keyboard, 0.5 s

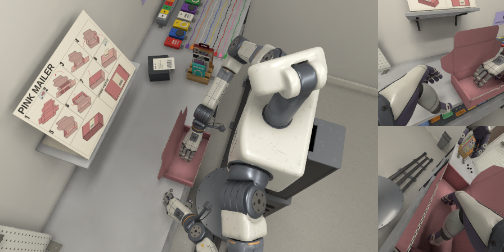R 34 1345 494, -9 100 3, -39 0 -92, 96, tips 15 -8 123, 21 106 124, 5 102 126, -13 107 122, -28 105 102. L -24 1221 239, 6 82 56, 90 19 -38, 71, tips 15 -4 124, 21 -90 125, 4 -89 125, -13 -90 122, -28 -92 108. Base. Camera 2122, 1 91 42, 100 -1 0

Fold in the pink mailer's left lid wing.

R> a53 f13 s22 i3 j4 thumb 0 -5 0 middle 0 4 -1
